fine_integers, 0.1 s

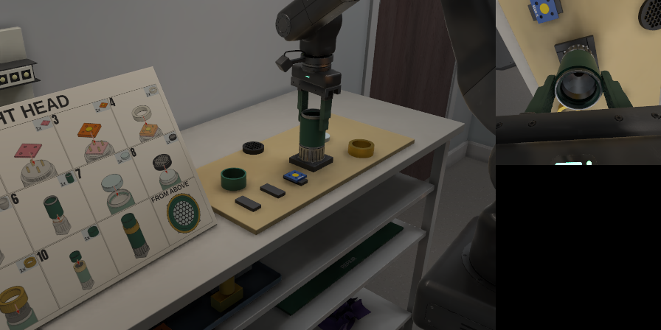R 559 -183 118, 0 1 -100, 97 -24 0, 58. Base. Camera -36 760 560, 57 -69 -45, -77 -64 0
55861,-18325,11809,-24663,-19375,-22,5821,0,0,0

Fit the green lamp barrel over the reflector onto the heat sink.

55821,-18301,11545,-28999,-12192,-28,5249,-4,6,1
